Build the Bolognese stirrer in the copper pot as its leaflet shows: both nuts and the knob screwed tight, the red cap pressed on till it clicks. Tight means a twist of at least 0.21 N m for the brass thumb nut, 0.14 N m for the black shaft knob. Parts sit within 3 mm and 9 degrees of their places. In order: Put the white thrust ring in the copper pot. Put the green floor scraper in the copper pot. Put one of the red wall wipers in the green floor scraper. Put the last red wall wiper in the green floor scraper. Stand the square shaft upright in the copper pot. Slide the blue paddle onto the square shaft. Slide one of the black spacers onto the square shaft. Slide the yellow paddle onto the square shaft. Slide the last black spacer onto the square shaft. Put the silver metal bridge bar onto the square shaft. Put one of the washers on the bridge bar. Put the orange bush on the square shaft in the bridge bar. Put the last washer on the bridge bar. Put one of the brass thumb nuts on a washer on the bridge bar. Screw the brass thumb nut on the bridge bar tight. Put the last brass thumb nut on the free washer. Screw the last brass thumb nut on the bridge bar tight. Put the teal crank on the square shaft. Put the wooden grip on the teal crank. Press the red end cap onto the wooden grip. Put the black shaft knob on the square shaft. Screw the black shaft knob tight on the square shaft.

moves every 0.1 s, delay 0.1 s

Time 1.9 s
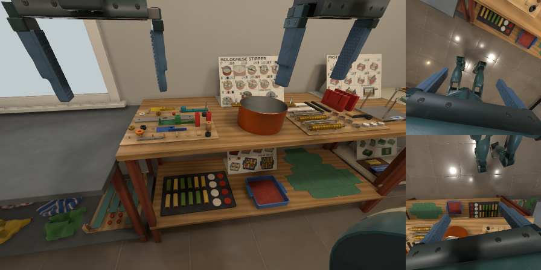C534 R543520315499600500405500469110e601491274 L469521302500600500595500531110e411500269 E481534

hold
L496502497e495499496
L489506493e487496489
L481510488e478494480
L474513483e471494473
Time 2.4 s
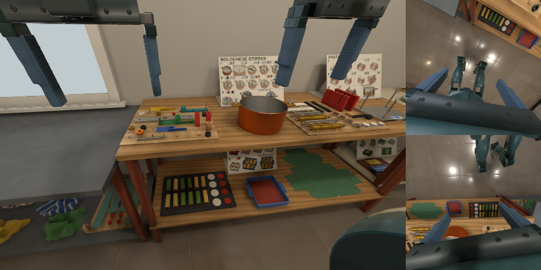C534 R543520315499600500405500469110e601491274 L466523300500600500595501531110e409500267 E481534

L468517479e466495465
L462520475e463497458
L457522472e460507459
L455523470e459519462
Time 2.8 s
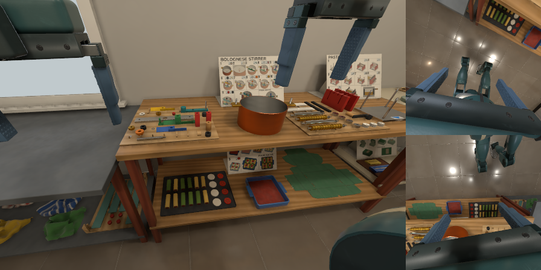C534 R543520315499600500405499469110e601491274 L451531291500600500595500531110e395498253 E481534

L456523471e462525464
L457522472e467527464
L461521474e472527465
L465519477e477526467
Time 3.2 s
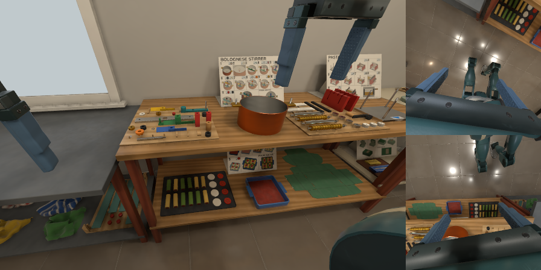C534 R543520315499600500405499469110e601491274 L433540279500600500595500531110e378507237 E481534

L470516481e483522471
L475512484
L481509488
L487507491
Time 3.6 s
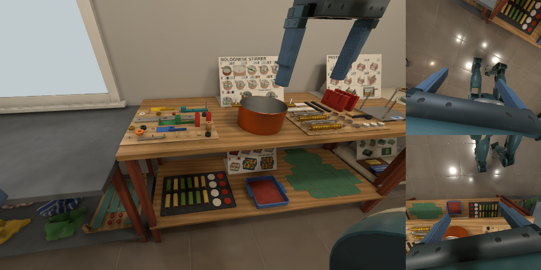C534 R543520315499600500405500469110e601491274 L421547271500600500595500531110e370517224 E481534

L492505494
hold
hold
hold
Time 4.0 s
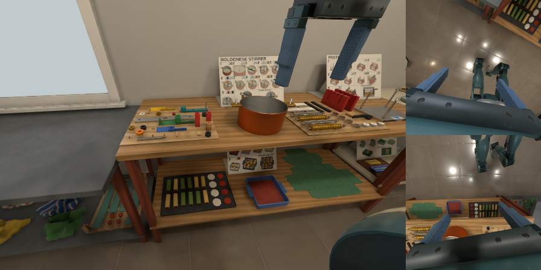C534 R543520315499600500405500469110e601491274 L418548269500600499595500531110e369521220 E481534

hold
R501500500
R503500500500501500500
R506499501501502501500
R510499501501503501500e506503493
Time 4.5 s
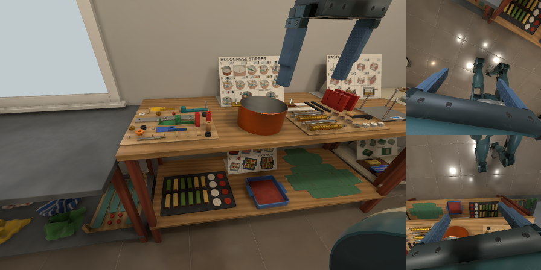C534 R544520315499600501405500470110e601491274 L418548269500600499595500531110e369520220 E481534

R513499501501504502500e508504490
R516499501501506502500e510505489
R519500501501506503500e512508489
R521501501501507503500e513510488
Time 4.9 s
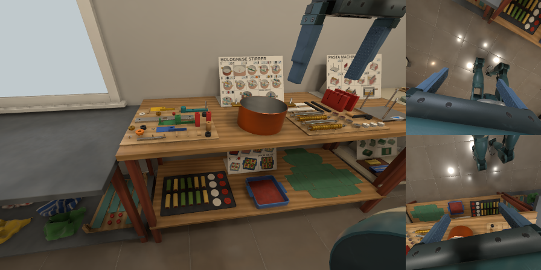C534 R550520315496600502403497477110e605493270 L418548269500600499595500531110e369520220 E481534

R523502500501507504500e514512487
R524503500501508504500e515513486
R526504500501508505500e516516487
R526506500500508506500e516518487
